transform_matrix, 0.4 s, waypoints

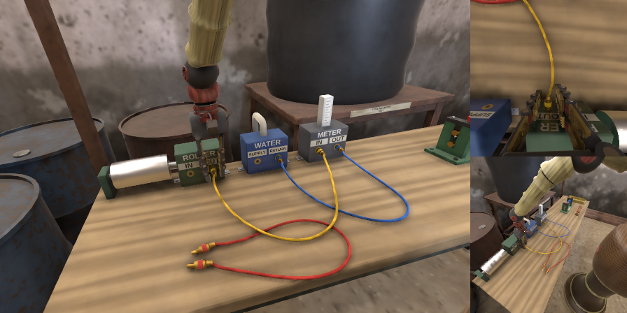R 728 185 903, 0 0 -100, -8 100 0, 31. Base. Camera 133 233 1260, 87 -17 -47, -22 -97 -7
matrix: -0.997 -0.078 -0.004 0.728 -0.078 0.997 0.001 0.185 0.004 0.002 -1.000 0.903; gripper: 0.031
base: 0.000 0.000 0.000

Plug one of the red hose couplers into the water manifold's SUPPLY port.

matrix: -0.978 -0.207 -0.005 0.694 -0.207 0.978 0.001 0.189 0.005 0.002 -1.000 0.935
